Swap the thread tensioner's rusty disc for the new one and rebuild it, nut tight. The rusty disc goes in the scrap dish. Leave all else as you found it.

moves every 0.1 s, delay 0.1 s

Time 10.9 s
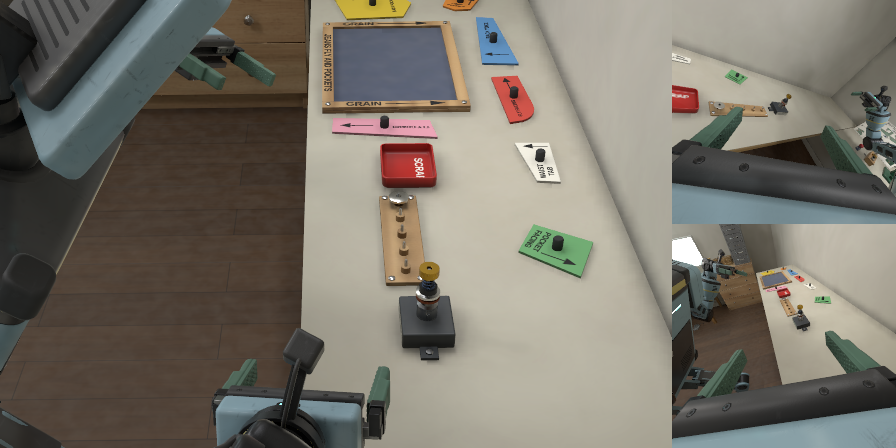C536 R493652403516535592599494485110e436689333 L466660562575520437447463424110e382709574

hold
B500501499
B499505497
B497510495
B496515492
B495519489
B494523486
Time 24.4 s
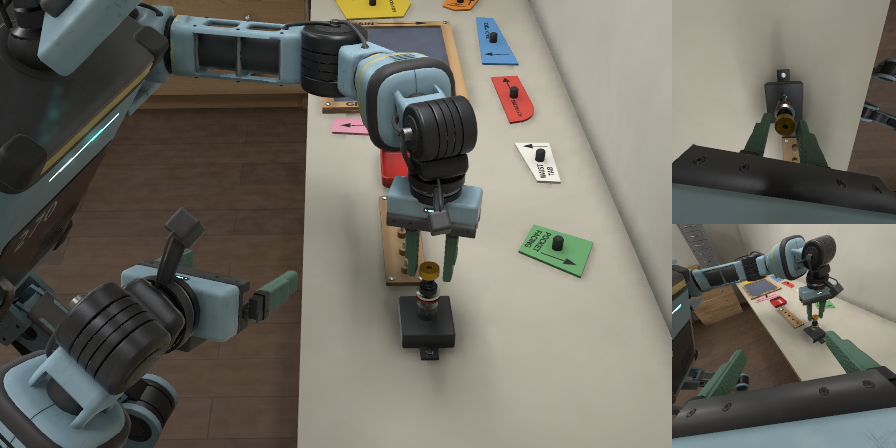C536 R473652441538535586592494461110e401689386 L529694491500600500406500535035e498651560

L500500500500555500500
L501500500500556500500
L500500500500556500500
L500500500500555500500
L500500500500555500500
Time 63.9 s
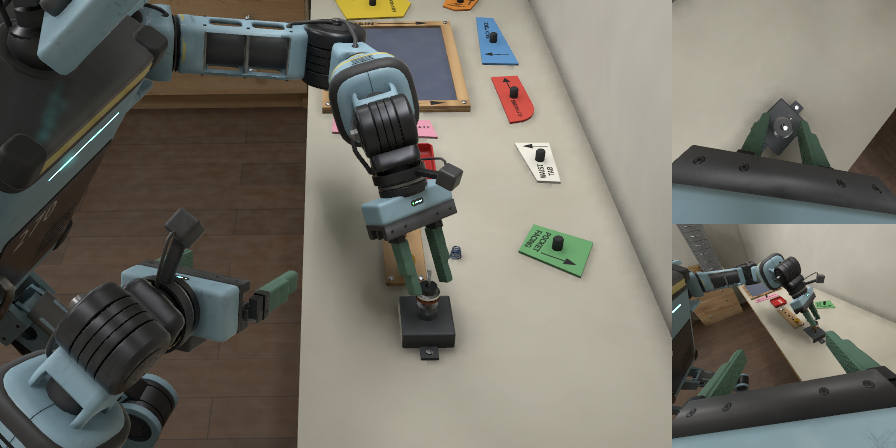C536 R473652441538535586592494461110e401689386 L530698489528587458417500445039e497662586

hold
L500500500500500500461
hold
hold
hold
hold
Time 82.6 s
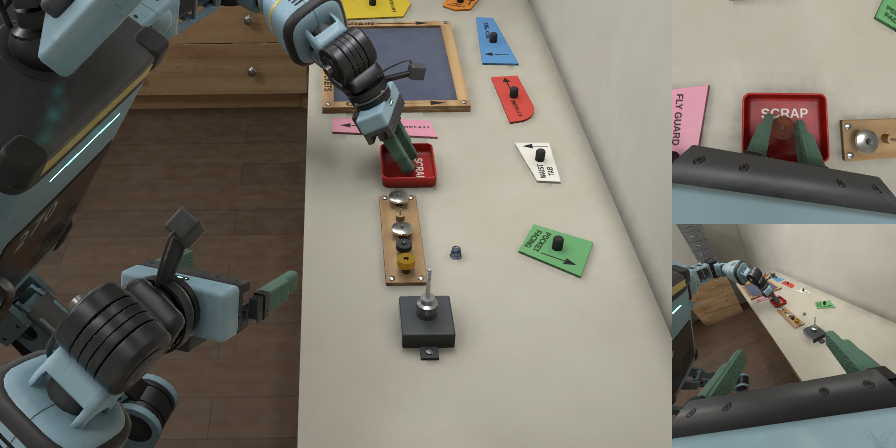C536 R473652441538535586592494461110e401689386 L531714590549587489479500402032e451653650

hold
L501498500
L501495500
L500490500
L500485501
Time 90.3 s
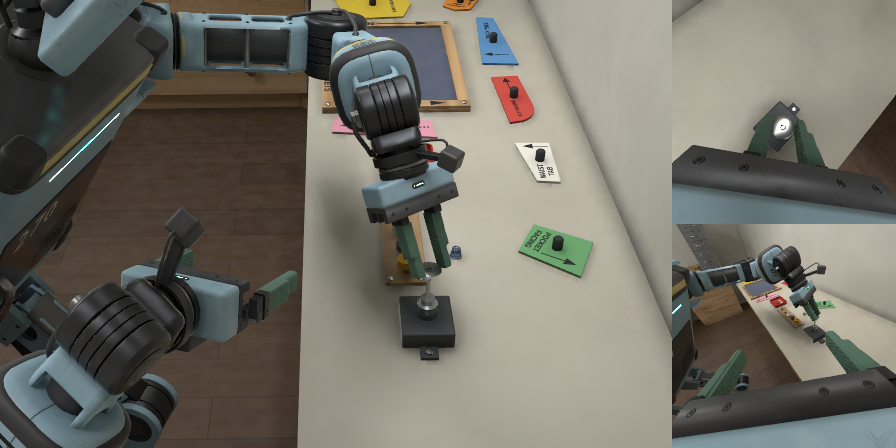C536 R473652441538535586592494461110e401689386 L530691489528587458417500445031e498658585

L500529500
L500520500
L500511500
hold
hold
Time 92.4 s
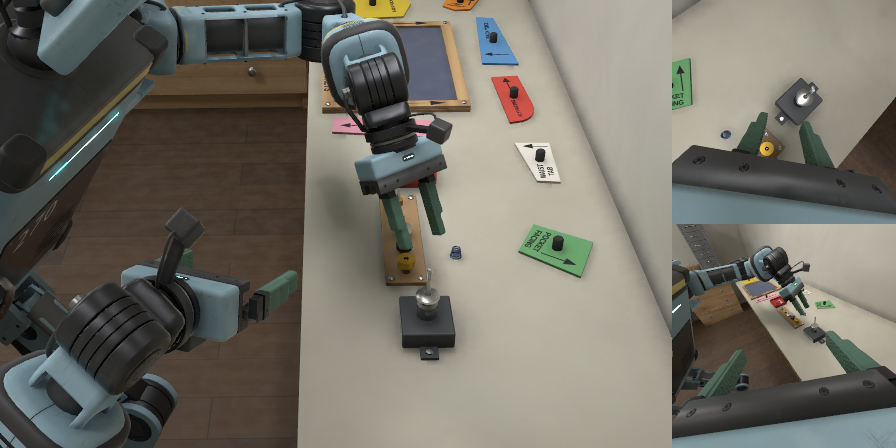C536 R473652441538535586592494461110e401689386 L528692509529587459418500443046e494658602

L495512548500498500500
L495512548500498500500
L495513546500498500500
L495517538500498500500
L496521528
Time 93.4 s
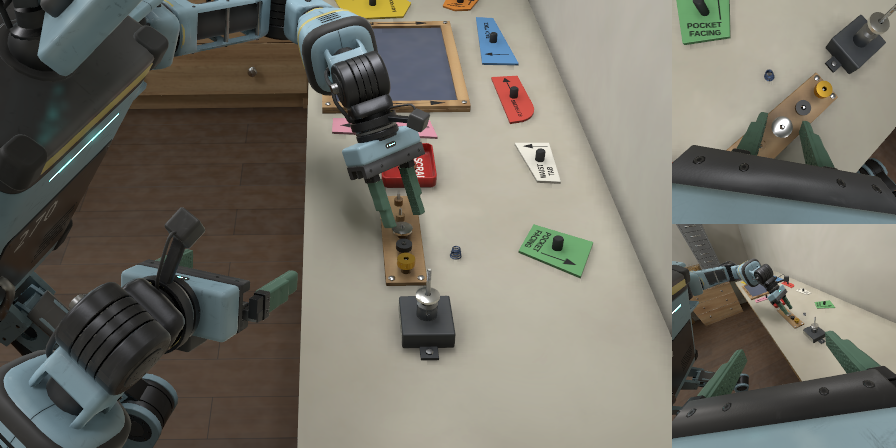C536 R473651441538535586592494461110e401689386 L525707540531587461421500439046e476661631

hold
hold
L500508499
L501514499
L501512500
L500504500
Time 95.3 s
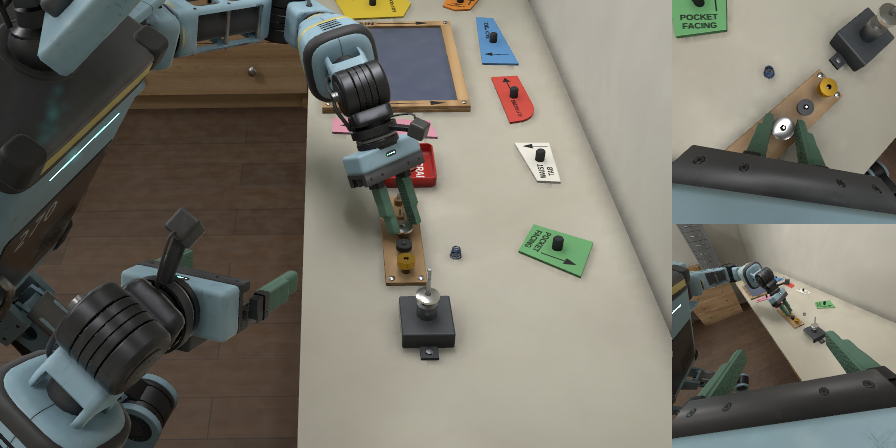C536 R473652441538535586592494461110e401689386 L525710540531587461421500438031e476663631

L501482499
L501476496
L502471485500501500500
L503468472e520491478
L505474460500502500500e526492468
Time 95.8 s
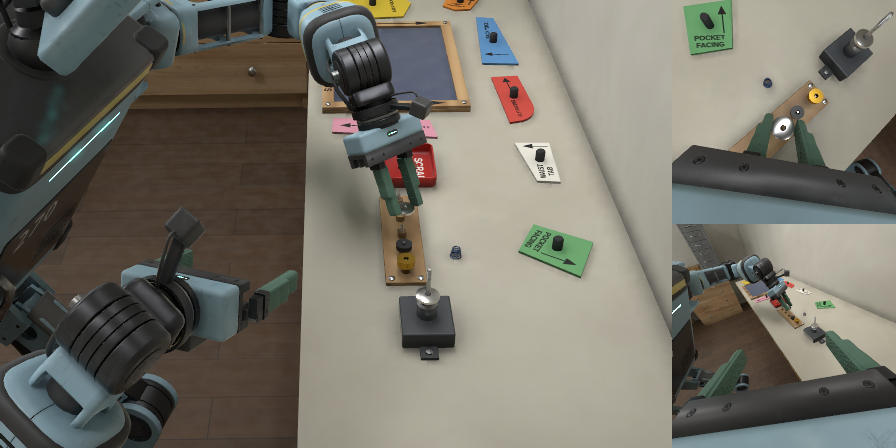C536 R473651441538535586592494461110e401689386 L525699537530587460421500439031e478660629

L505482452500502500500
L505485448500502500500
L506485448500502499500
L506486448500503499500
L505487449
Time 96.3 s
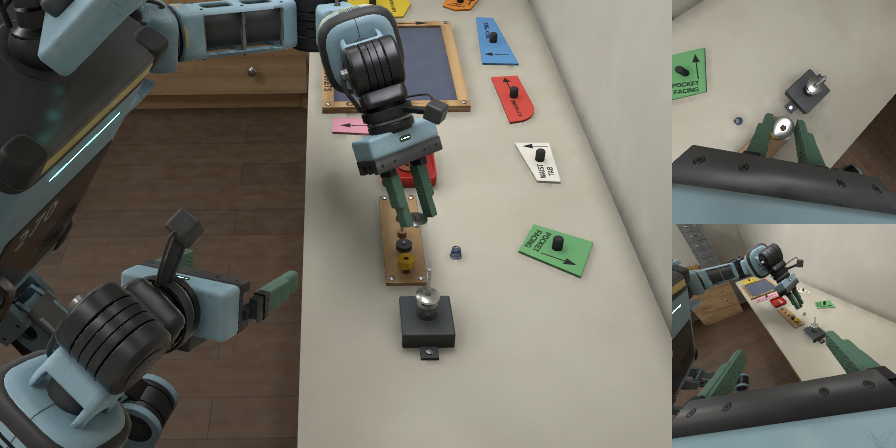C536 R473652441538535586592494461110e401689386 L528689512529587460419500442031e492657607

L505491453500502500500
L504496459500502500500e508495463
L502506475e504499478
L501513491
L500511499
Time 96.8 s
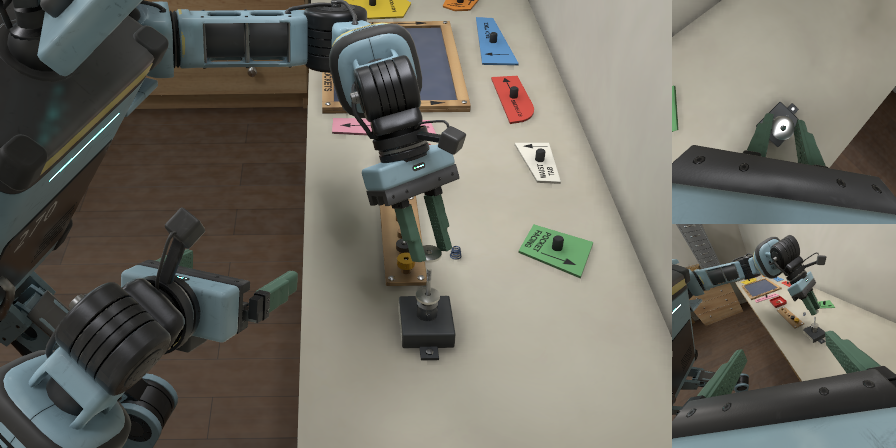C536 R473652441538535586592494461110e401689386 L530686489527587459417500445031e498655585

hold
hold
hold
hold
L501502501
L501504500
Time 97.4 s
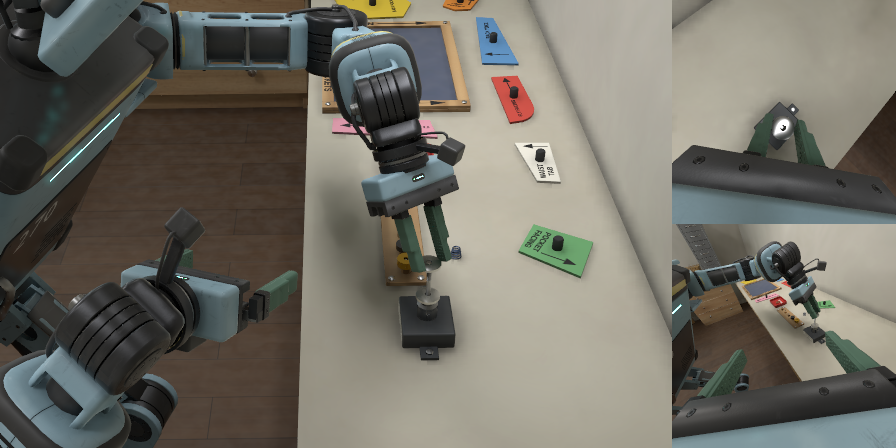C536 R473652441538535586592494461110e401689386 L530688489527587459417500445031e498656585

L500506500
L500507500
L500505500
hold
hold
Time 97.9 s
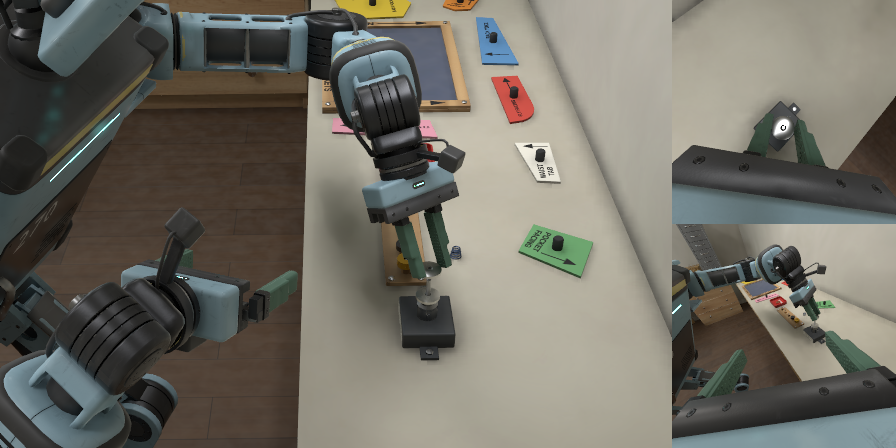C536 R473652441538535586592494461110e401689386 L530691489527587459417500445031e498658585

L500512500
L500523500
L500524500
L500517500
L500509500
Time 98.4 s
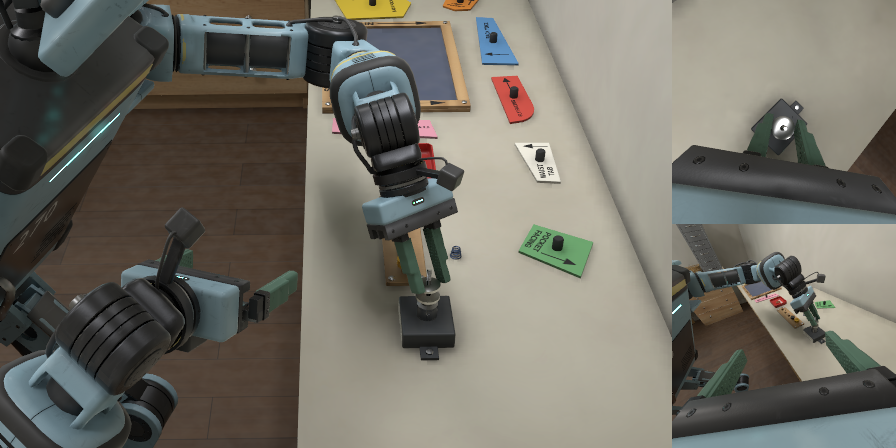C536 R473652441538535586592494461110e401689386 L530698489527587459417500445031e497662586

hold
L500502500
hold
L500502500500500500510
L500501500500500500507
L500499500
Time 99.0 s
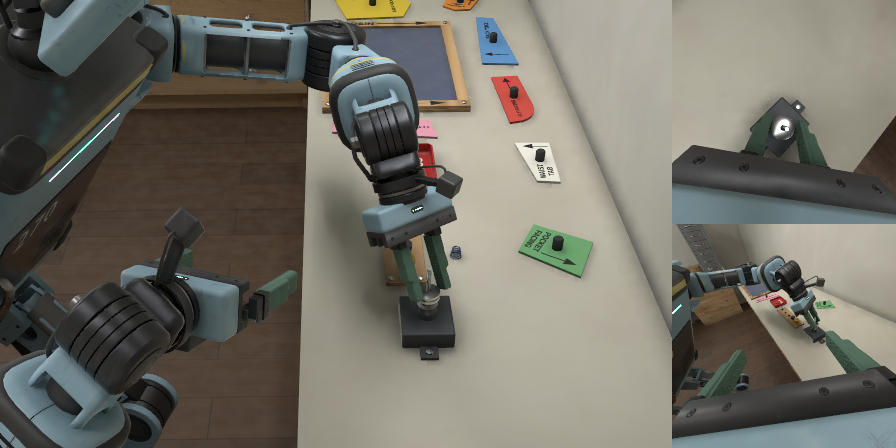C536 R473652441538535586592494461110e401689386 L530701489528587459417500445041e497663586

L500492500
L500488500
L500481500
L500477502
L499478509
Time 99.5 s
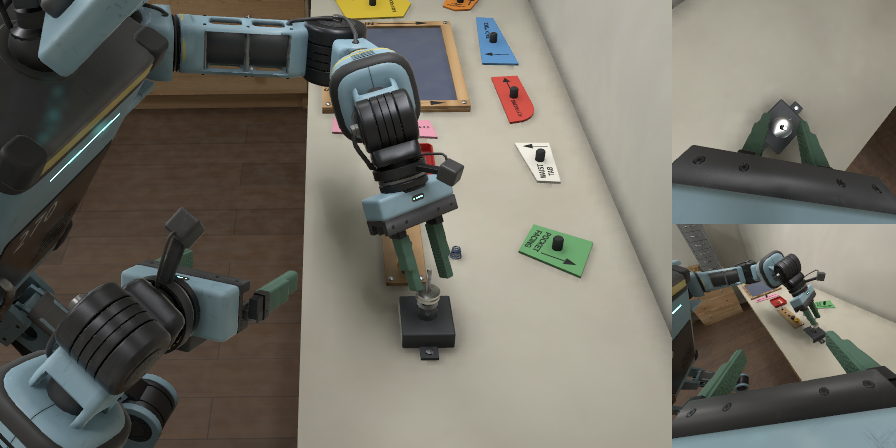C536 R473652441538535586592494461110e401689386 L530695489528587459417500445038e497661586

L497485519500499500500
L496497531500498500500
L495508541500498500500e490500539
L494514547500498500500
L493514547500497500500
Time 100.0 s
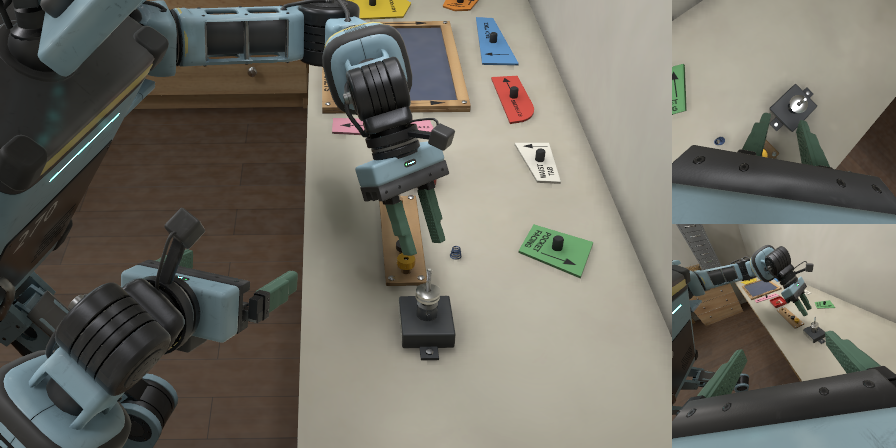C536 R473652441538535586592494461110e401689386 L528692504529587459418500443038e495658598

L493514546500497501500
L494514544500497501500
L495519537500498500500
L497523526500499500500
L498522514
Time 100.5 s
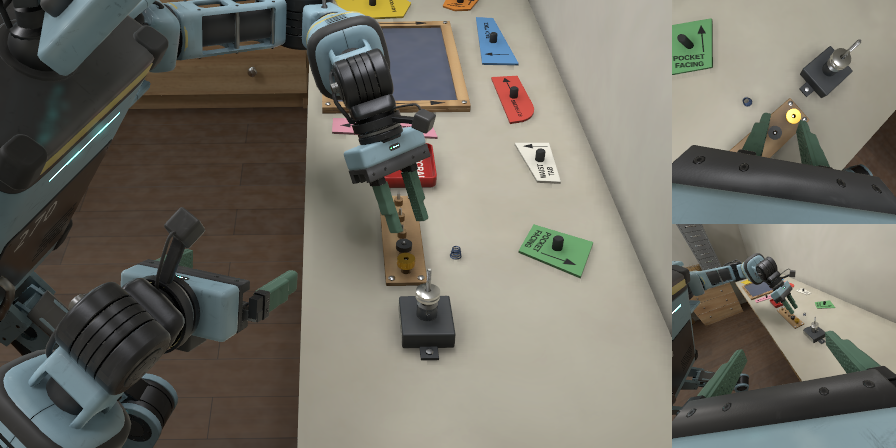C536 R473651441538535586592494461110e401689386 L525701527531586460421500439038e485661620

L499517504
L500509500
hold
hold
L500500500
hold
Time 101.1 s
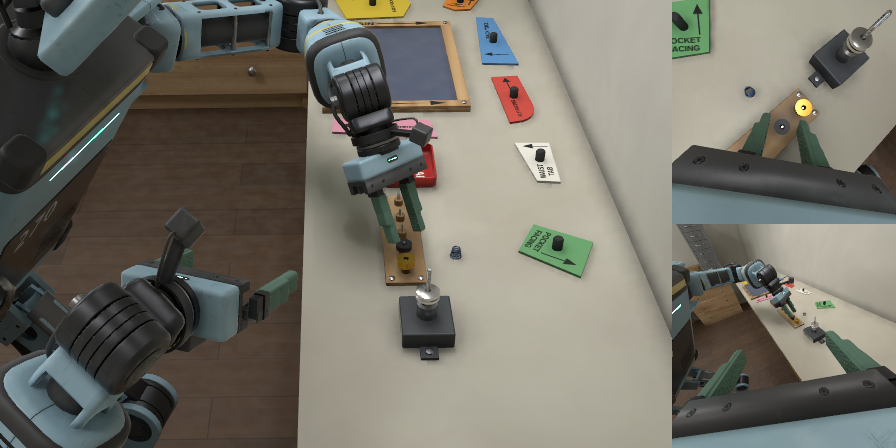C536 R473652441538535586592494461110e401689386 L525706529531587460421500439038e482663623

hold
L500506500
L500511499
L500512499
L500509500
L500505500
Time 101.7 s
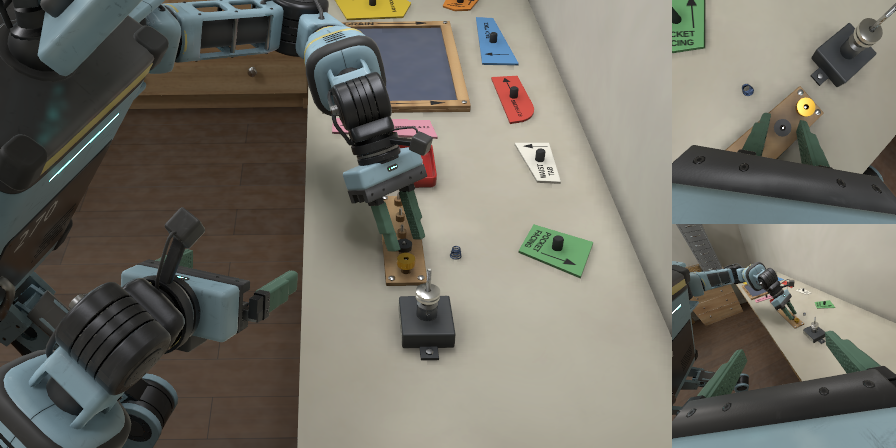C536 R473652441538535586592494461110e401689386 L525710529531587461421500439038e482665623

hold
hold
hold
L500500500500500500462
hold
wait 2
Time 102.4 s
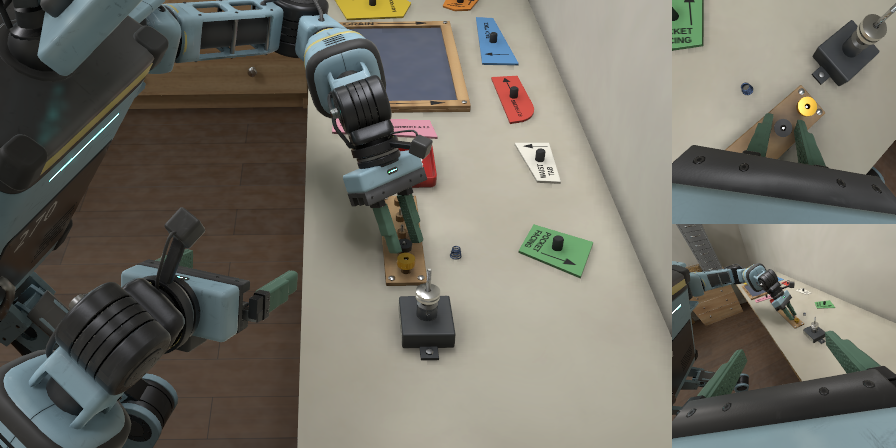C536 R473652441538535586592494461110e401689386 L525711529531587461421500439024e482665623

hold
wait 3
L500497500
L500494500
L500491500
L500488500
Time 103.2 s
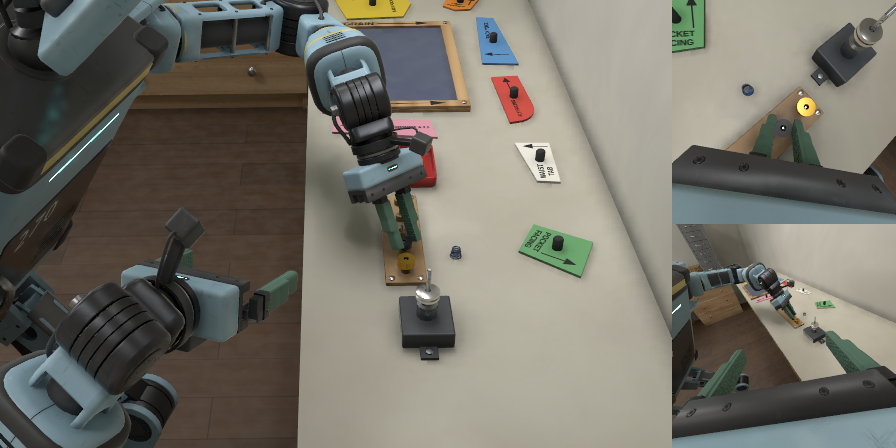C536 R473652441538535586592494461110e401689386 L525710529531587461421500439023e482665623

L500483500e501490502
L502478499
L508472494
L514470486500501500500
L519475473500502500500
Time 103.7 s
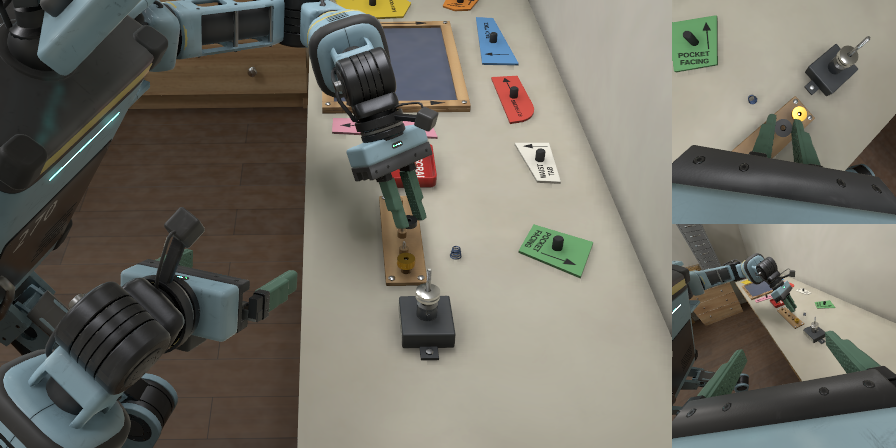C536 R473651441538535586592494461110e401689386 L527698527531587460421500439023e484661621

L521482463500502500500
L516485456500502499500
L509484453500502499500
L502483453500503500500e516490456
L497484454500503500500e512488460
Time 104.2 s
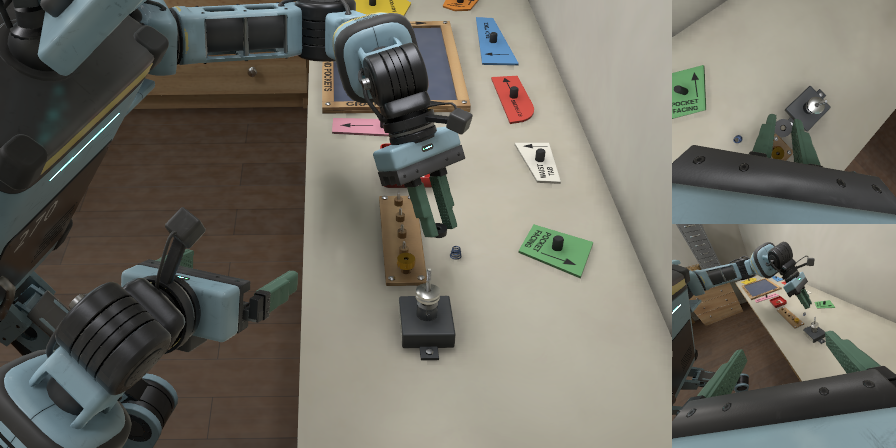C536 R473652441538535586592494461110e401689386 L535688505529587459418500442023e494658601

L490491460500502499500
L486499468
L490507482499501500500
L496512494
L499510500
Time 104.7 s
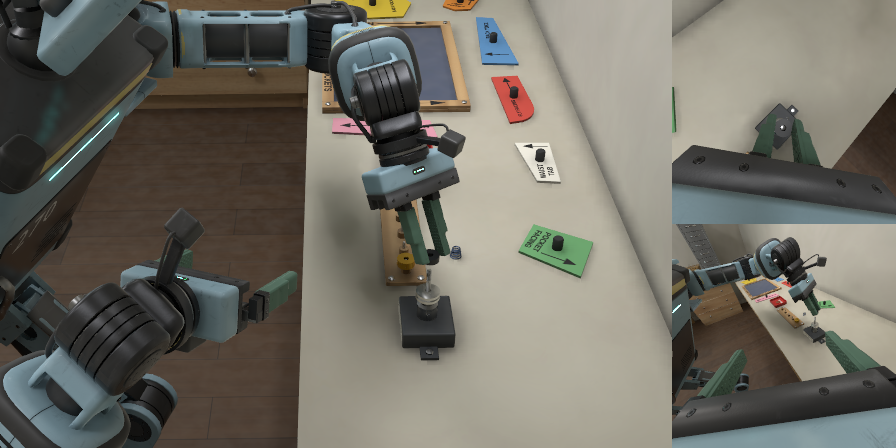C536 R473652441538535586592494461110e401689386 L530687489528586458417500445023e498655585

hold
hold
hold
L501502500
L501504500
L500506500
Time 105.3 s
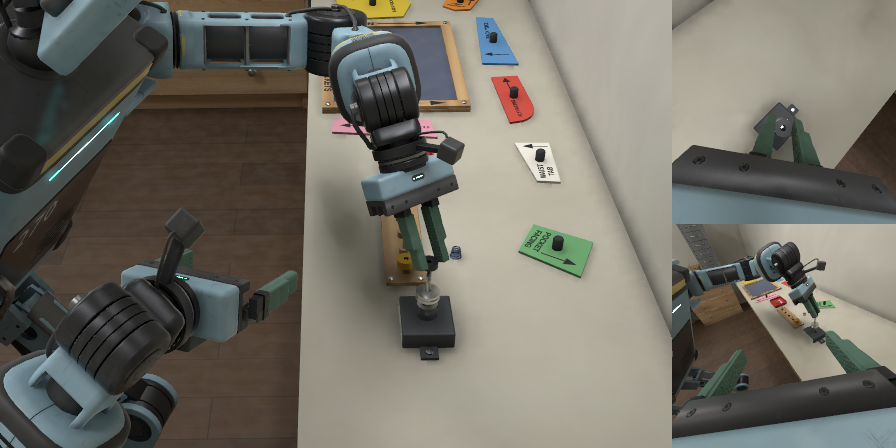C536 R473652441538535586592494461110e401689386 L530689489528586458417500445023e498657586

L500507500
L500505500
hold
hold
L500510500
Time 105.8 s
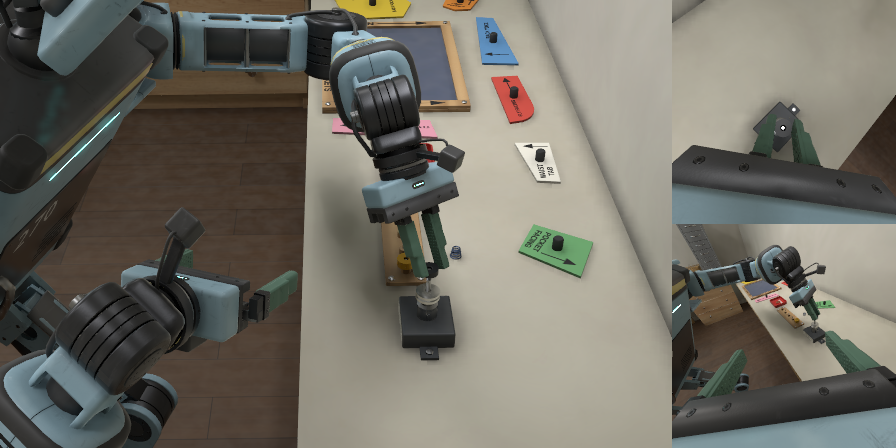C536 R473652441538535586592494461110e401689386 L530691489528586458417500445023e498658586

L500520500
L500521500
L500514500
L499508500
hold
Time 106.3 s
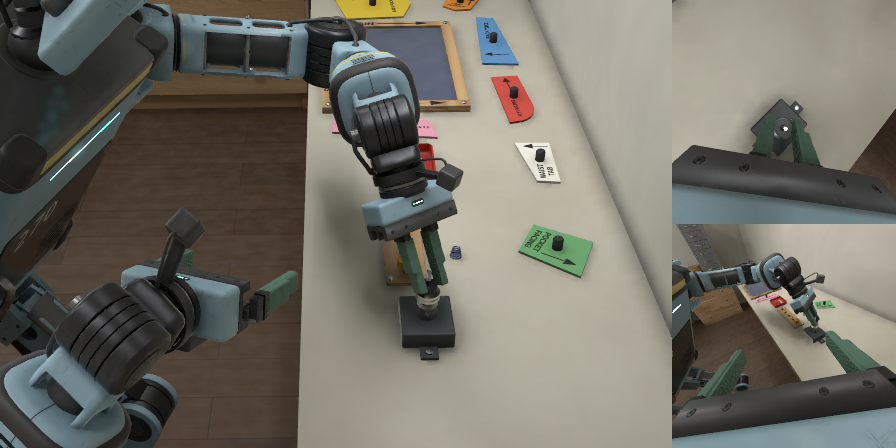C536 R473652441538535586592494461110e401689386 L530699489528586458417500445023e497662586

hold
hold
L500501500501500501510
L500500500
L500496500500500500500
L500490500
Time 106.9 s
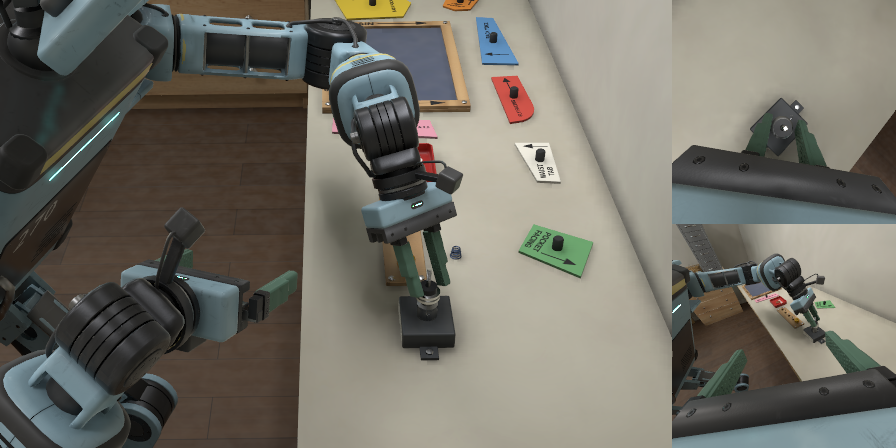C536 R473652441538535586592494461110e401689386 L530699489527587458417500445033e497662586

L500484500
L501481501
L503482508500499500500
L507487518500496500500
L512499531500493500500
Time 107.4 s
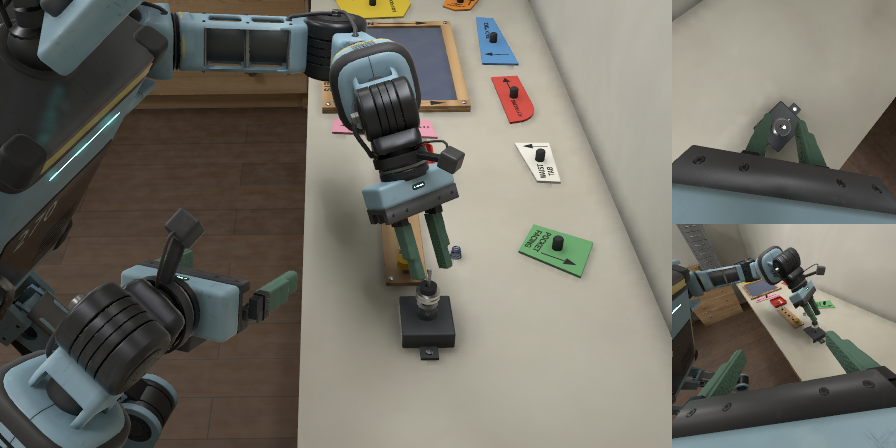C536 R473652441538535586592494461110e401689386 L531691490528586458417500444033e498658587

L515510541500491500500e492502534
L517516546500490500500e489505538
L518517547499490499500e488505535
L518517547499490499500
L517518546500490500500
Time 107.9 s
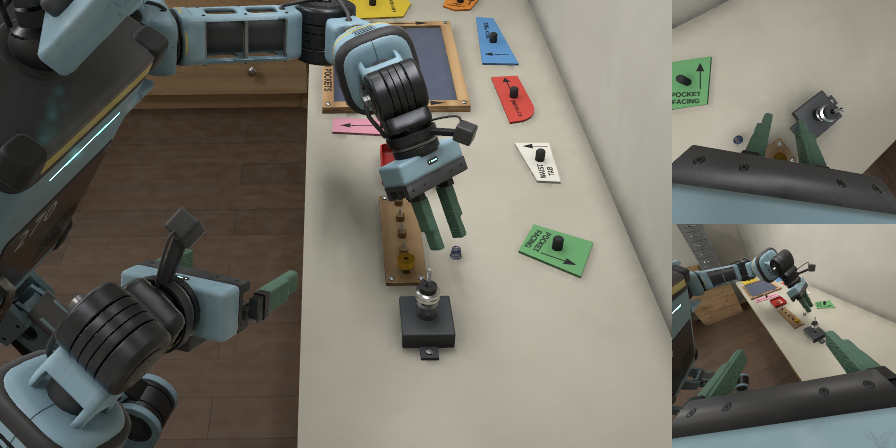C536 R473652441538535586592494461110e401689386 L539695511535586462427500432033e493659603

L515521539500491500500
L511524530500493500500
L506523517500496500500
L502519506
L500511500
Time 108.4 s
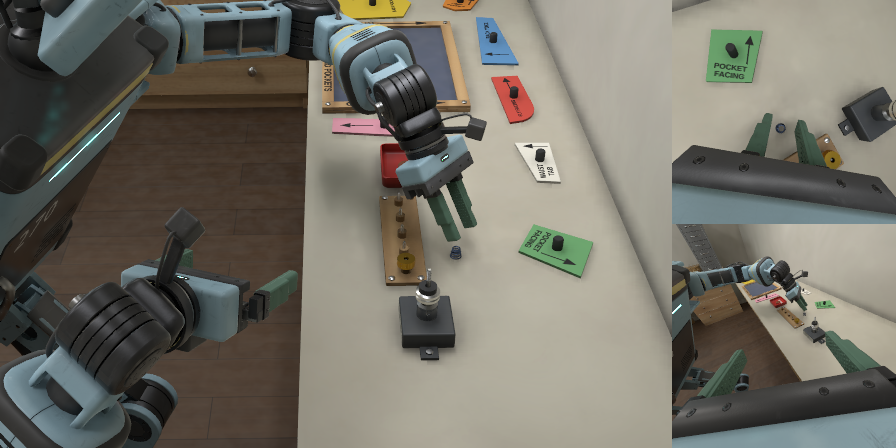C536 R473651441538535586592494461110e401689386 L545706530540586467437500422033e487664615

hold
hold
L500500500
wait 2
L499509499
L498517498
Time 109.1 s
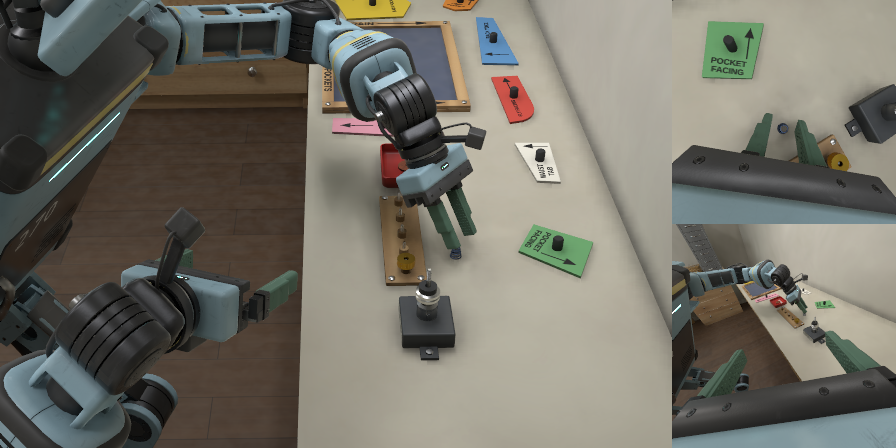C536 R473652441538535586592494461110e401689386 L545709530540586468437500422033e487665615

L498518499
L499513500
L499507500
L500503500
hold
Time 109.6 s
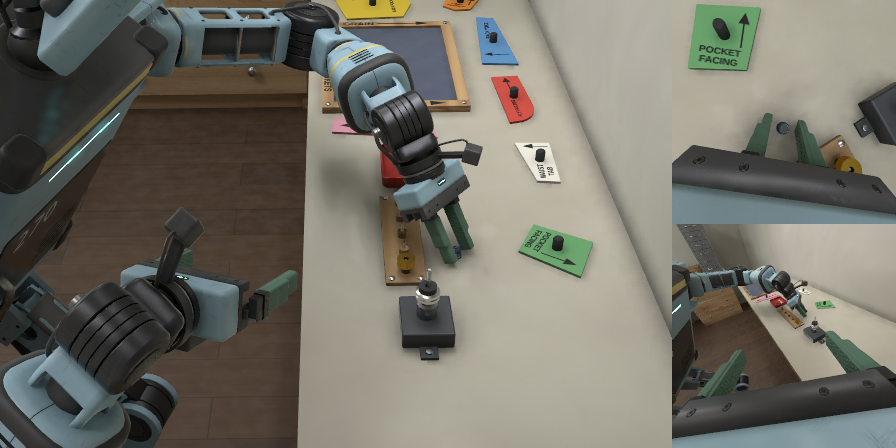C536 R472651441538535586592494461110e401689386 L545716529541585467437500422033e486668615

hold
L500503500500500501467
hold
hold
hold
hold
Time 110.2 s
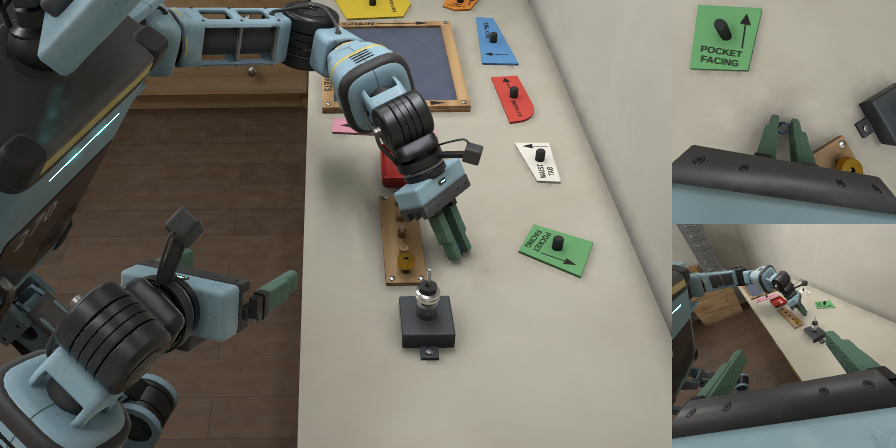C536 R473652441538535586592494461110e401689386 L545716530541585468437500422016e486668615

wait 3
L499499499
L499495499
L500490500500500500500
L500486500e501490502
L500481500
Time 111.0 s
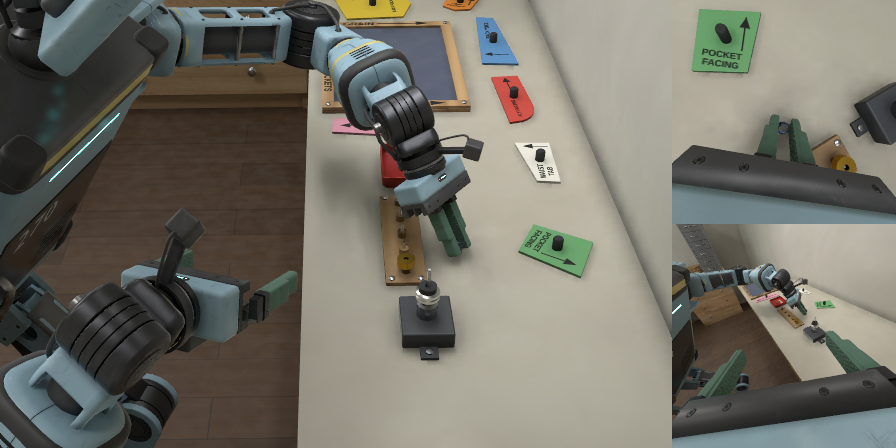C536 R473652441538535586592494461110e401689386 L545713529540586468437500422016e487667615

L501475499
L503468494500501500500
L504464486500503500500
L503468471501507500500
L499476458501510500500
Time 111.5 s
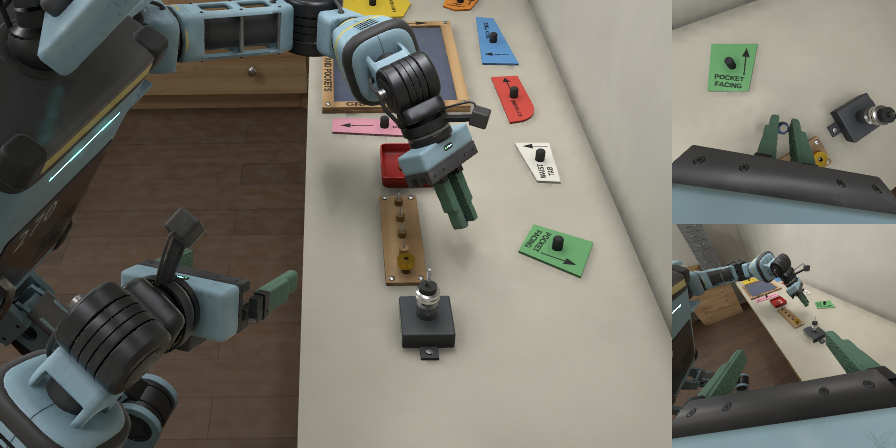C536 R473651441538535586592494461110e401689386 L546697525539586466435500424016e489661613

L492480452500510500500
L485481452499510499500
L479481454499510499500e510490470
L476483456500510500500
L474488462500509500500
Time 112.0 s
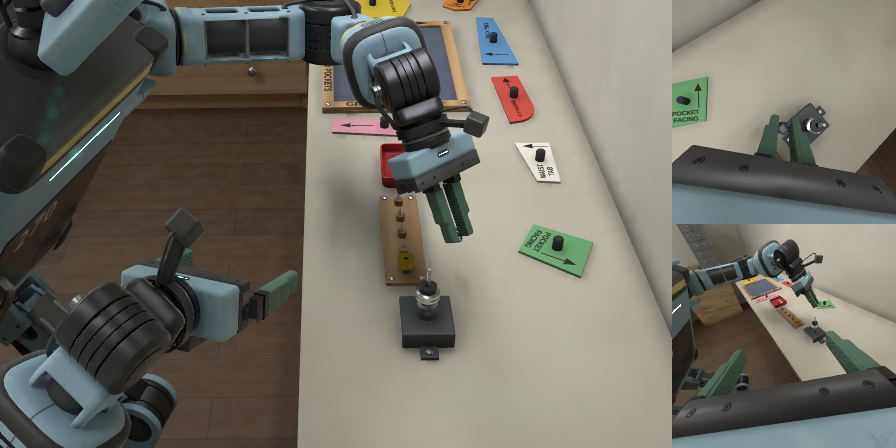C536 R473651441538535586592494461110e401689386 L539687500532585459422500438016e496656595

L474496469500507500500
L483506482500504500500
L493513493
L499511499
hold
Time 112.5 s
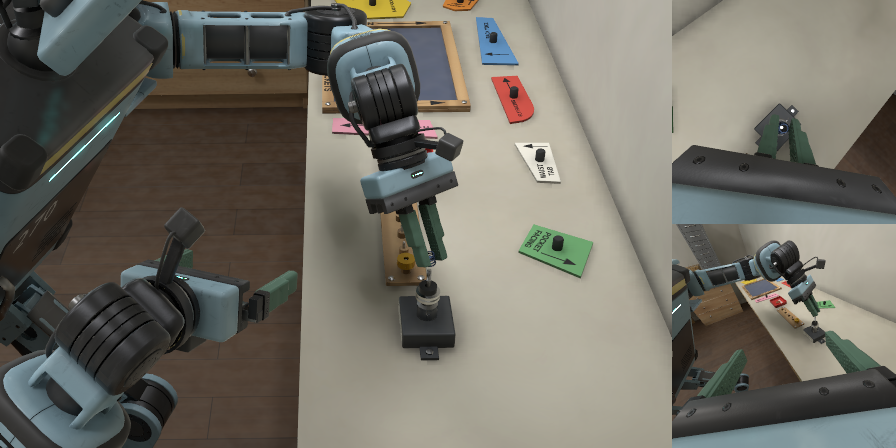C536 R473652441538535586592494461110e401689386 L530688489529586457417500445016e498656586

hold
hold
L501502501
L501504500
L500506500
L500506500
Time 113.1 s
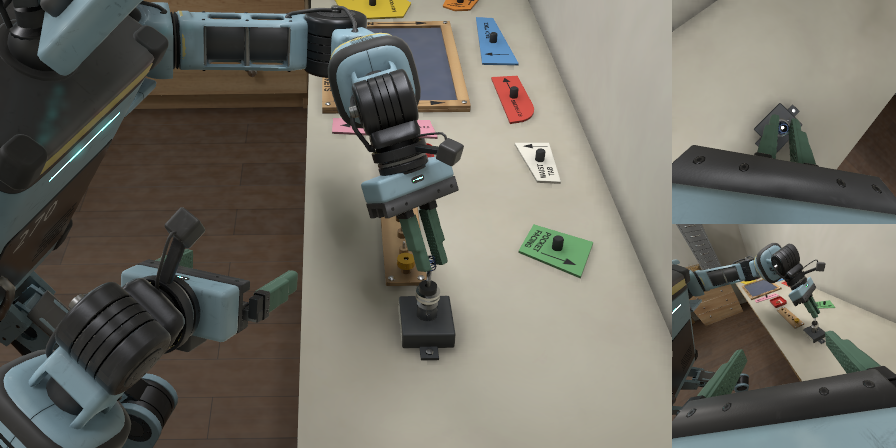C536 R473652441538535586592494461110e401689386 L530689489529586457417500445016e498657586

L500504500
L500502500
hold
hold
L500508500
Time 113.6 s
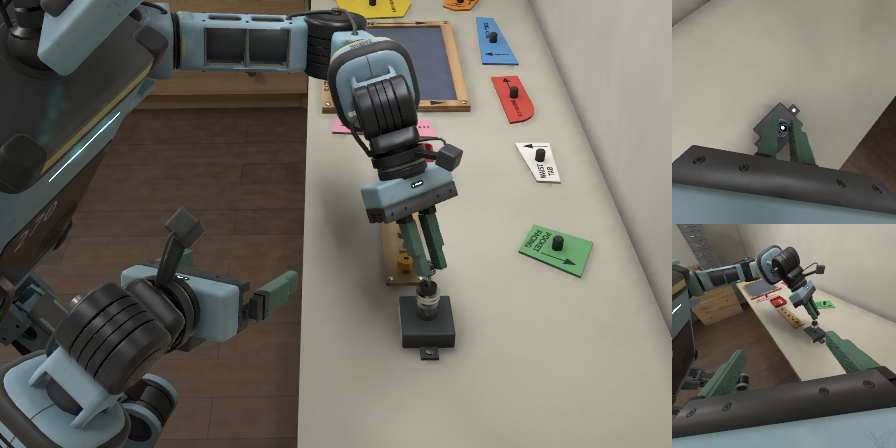C536 R473652441538535586592494461110e401689386 L530691489529586457417500445016e498658586

L500515500
L500516500
L500511500
hold
L500502500
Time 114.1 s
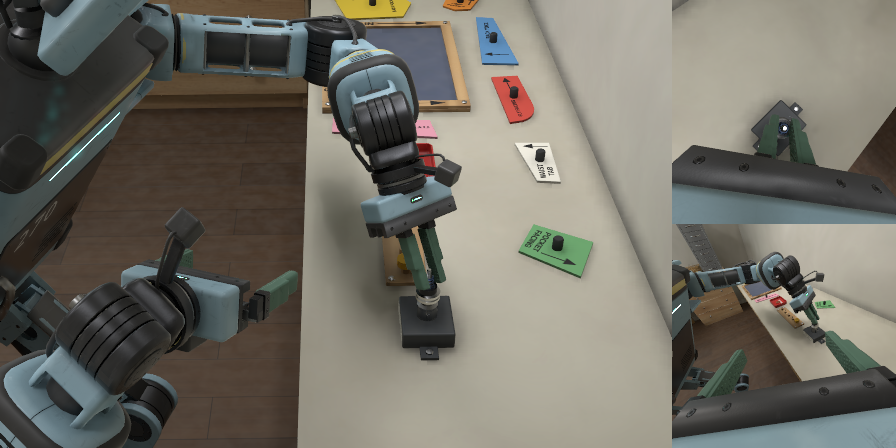C536 R473652441538535586592494461110e401689386 L530697489529586457417501445016e497661587

hold
hold
L500501500500500501524
L500500500
L500497500
L500492500
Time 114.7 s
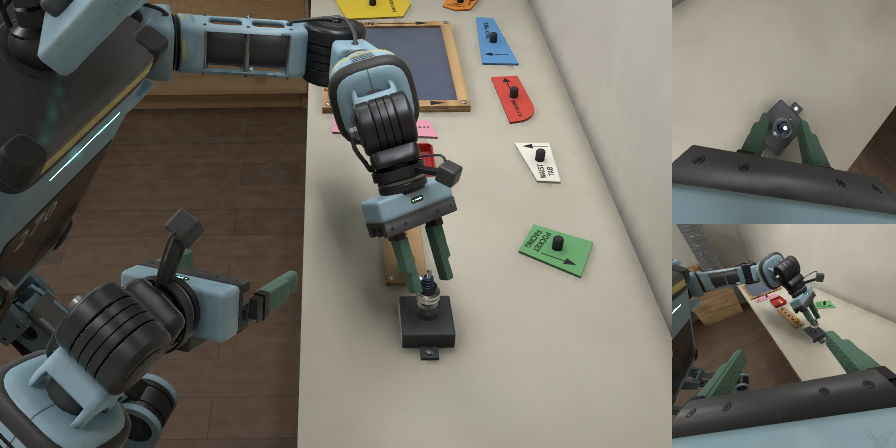C536 R473652441538535586592494461110e401689386 L530697489528586457417500445040e497661587

L500488500
L500486500500499500500
L500485503501494502500
L500487508502486504500
L499494514504475508500e502487494
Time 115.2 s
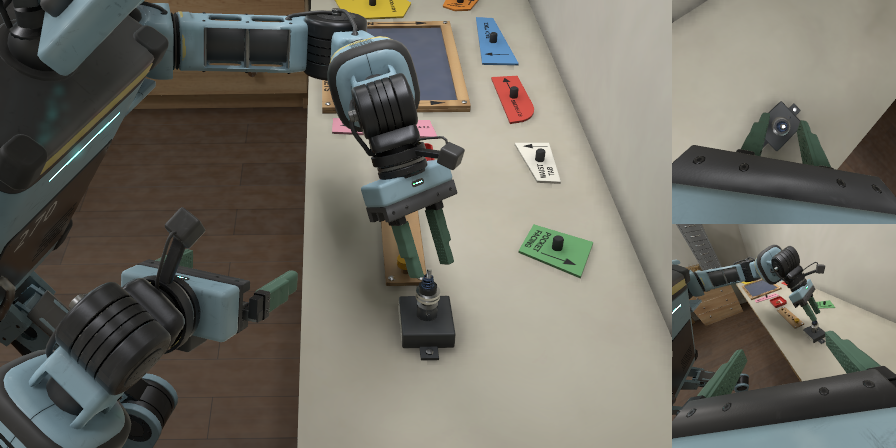C536 R473652441538535586592494461110e401689386 L530690490529587460420499440040e498658586

L498501518505467511500
L498506520506462512500
L497508521506460512500
L496508521506459513500
L495508521505459513500
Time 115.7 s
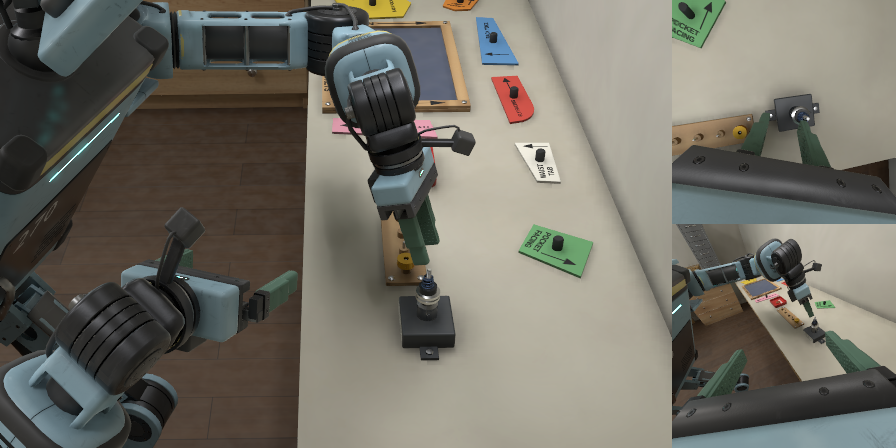C536 R473652441538535586592494461110e401689386 L529692500528595487474495404040e498654582

L495507521503459511500
L495508520500459510500
L495508519498458508500e499502508
L495508518497458507500e499495513
L495507517497458506500e499496514
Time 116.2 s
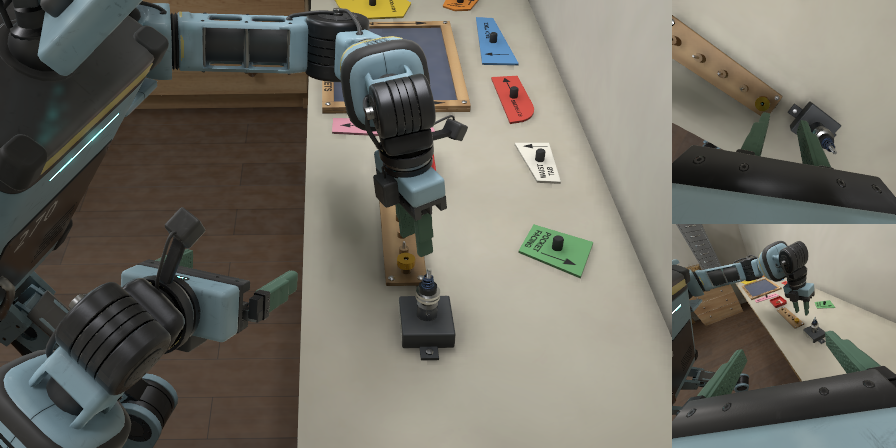C536 R473651441538535586592494461110e401689386 L526696511511599503549497413040e498656581

L496508517496459506500
L496513516496461505500
L496518514497466504500
L497520508498479503500
L499518502499491501500
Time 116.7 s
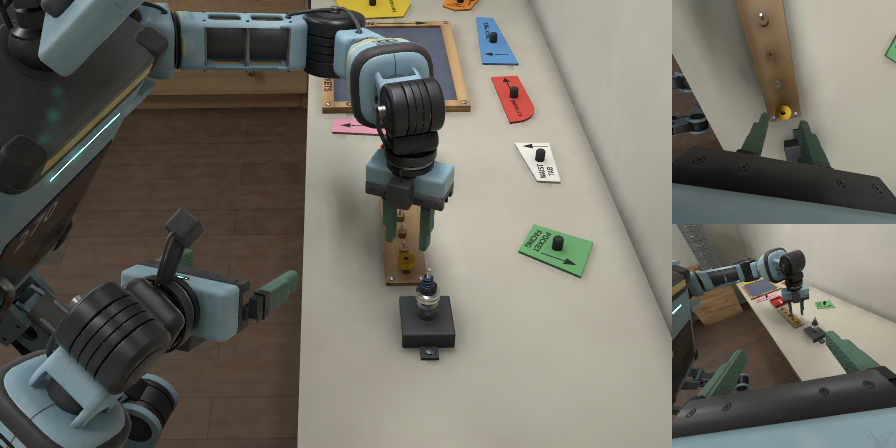C536 R473652441538535586592494461110e401689386 L524703519501600501593500463040e497659589

L500511500
L500504500
hold
hold
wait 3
L500507499
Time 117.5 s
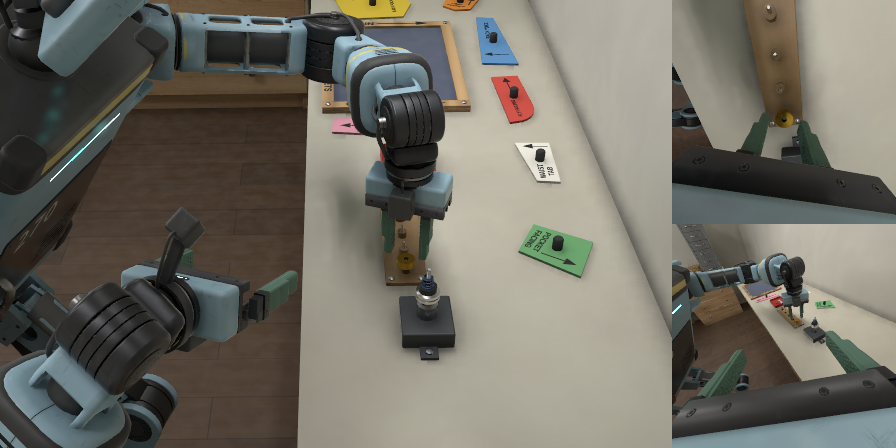C536 R473652441538535586592494461110e401689386 L524707519500600500594500467040e497661590

L501514499
L501516500
L500511500
L499506500
hold
